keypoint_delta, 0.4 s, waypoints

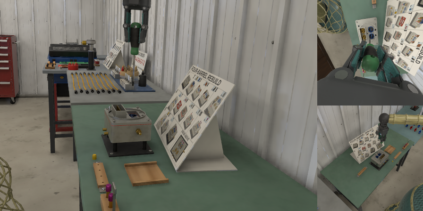R -72 39 990, -1 100 -1, 99 1 -12, 31. Base. Camera 413, 1 26 97, 100 -6 0

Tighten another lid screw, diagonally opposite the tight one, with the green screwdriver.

R527501479536501482466501519 B500500499
